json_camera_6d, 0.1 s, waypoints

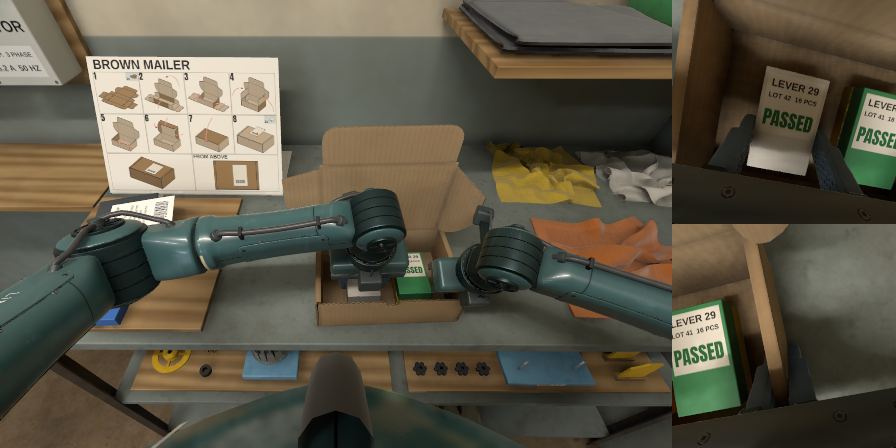R 201 108 577, -1 32 95, 100 -3 3, 9. L 46 99 564, -1 50 87, 100 -3 3, 55. Base. Head 0 46. Camera 513, 0 -70 -72
{"right": {"position": [0.201, 0.108, 0.577], "rotation": [-0.037, -0.946, 0.323, 0.999, -0.030, 0.026], "gripper": 0.009}, "left": {"position": [0.046, 0.099, 0.564], "rotation": [-0.042, -0.867, 0.497, 0.999, -0.033, 0.027], "gripper": 0.055}, "base": [0.000, 0.000, 0.000], "head": [0.000, 0.799]}

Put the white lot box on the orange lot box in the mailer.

{"right": {"position": [0.202, 0.118, 0.585], "rotation": [-0.034, -0.939, 0.341, 0.999, -0.028, 0.023], "gripper": 0.007}, "left": {"position": [0.046, 0.099, 0.565], "rotation": [-0.033, -0.866, 0.499, 0.999, -0.026, 0.021], "gripper": 0.053}, "base": [0.000, 0.000, 0.000], "head": [0.002, 0.798]}
